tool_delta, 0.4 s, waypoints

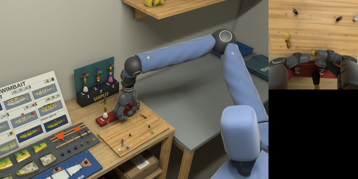R 11 1028 1161, 0 100 0, -78 0 -63, 16, tips 0 -20 158, 15 18 160, -15 19 160. Base. Camera 1937, 3 59 81, 100 -5 0

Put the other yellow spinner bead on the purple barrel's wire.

R499500516500500500499t500500500i500499500m500500500 B500500500
